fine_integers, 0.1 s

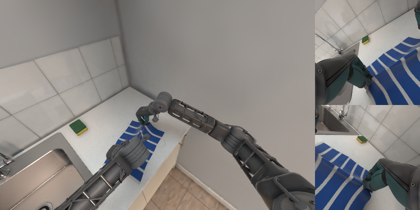R 600 -273 981, 0 0 -100, 90 44 0, 0, tips 15 42 125, 22 52 126, 6 49 125, -13 47 121. L 501 -76 981, 0 1 -100, -90 -44 -1, 0, tips 14 -39 124, 22 -48 125, 8 -51 126, -12 -47 122. Base. Camera 222 -53 1556, 54 -46 -70, -65 -76 0
60047,-27306,98099,-16552,-26688,-74,0,1524,4236,12461,2200,5226,12626,567,4948,12520,-1253,4680,12142,50094,-7605,98111,-26630,16533,7,0,1370,-3921,12427,2157,-4836,12504,841,-5058,12638,-1241,-4670,12201,0,0,0

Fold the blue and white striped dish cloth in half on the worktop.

58202,-28233,102499,-16532,-26681,-49,0,1992,7956,10352,1824,2667,11304,506,3935,11933,-1249,4658,12116,48315,-8451,102511,-26629,16509,46,0,1970,-7482,10550,1835,-2753,11469,492,-3834,11917,-1241,-4664,12201,-11,-1,0
